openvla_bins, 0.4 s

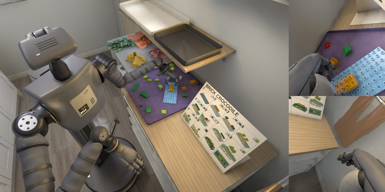R -61 301 777, 7 67 74, 91 25 -32, 96, tips 15 -12 123, 21 106 124, 4 106 125, -13 107 122, -28 104 102. L 209 -89 1290, 7 68 73, -98 -10 19, 26, tips 15 -18 124, 15 -76 126, 6 -43 74, -10 -40 66, -22 -39 60. Base. Camera 976, -7 -67 -74

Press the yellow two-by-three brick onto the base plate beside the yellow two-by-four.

128 128 128 128 128 128 255 128 128 128 128 128 128 128 128 128 128 128 128 128 128 128 129 120 128 130 138 138 70 128 128 128 128 128 128 128 128 128 128 128 128 128 128 128 128 128 128
